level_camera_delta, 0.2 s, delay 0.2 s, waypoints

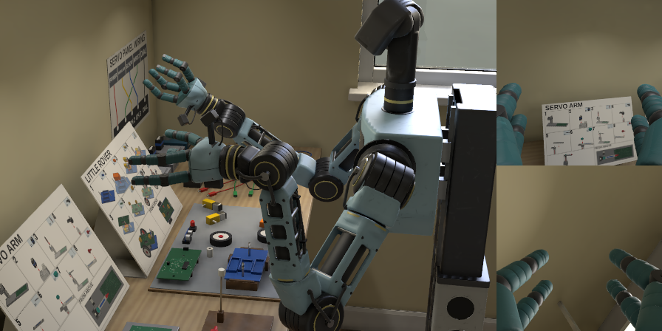R -221 499 1864, -80 -60 -6, 51 -62 -60, 60, tips 19 -38 131, 19 38 131, -19 38 131, -19 -38 131. L -161 495 1276, -93 7 37, 37 -3 93, 112, tips 19 66 131, 19 -66 131, -19 -66 131, -19 66 131. Base. Camera 980, 0 37 93, 100 0 0

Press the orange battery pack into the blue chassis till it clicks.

R468572476438471456501t500500500i500500500m500500500r500500500 L500500500500500500500
